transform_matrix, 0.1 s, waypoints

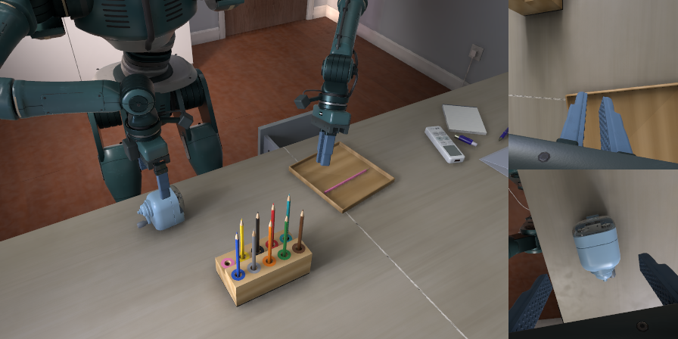R 387 -83 131, -1 0 -100, 99 16 -1, 100. L 455 302 107, 34 -28 -90, -91 14 -38, 16. Base. Camera 1124 -171 762, -70 31 -65, 40 92 0
right matrix: -0.158 0.987 -0.013 0.387 0.988 0.158 0.001 -0.083 0.004 -0.013 -1.000 0.131; gripper: 0.100
left matrix: -0.233 -0.912 0.337 0.455 -0.951 0.141 -0.275 0.302 0.203 -0.385 -0.900 0.107; gripper: 0.016
base: 0.000 0.000 0.000

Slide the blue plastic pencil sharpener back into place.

right matrix: -0.159 0.987 -0.017 0.387 0.987 0.159 0.002 -0.083 0.005 -0.016 -1.000 0.131
left matrix: -0.022 -0.978 0.206 0.440 -0.918 -0.062 -0.391 0.342 0.396 -0.197 -0.897 0.105
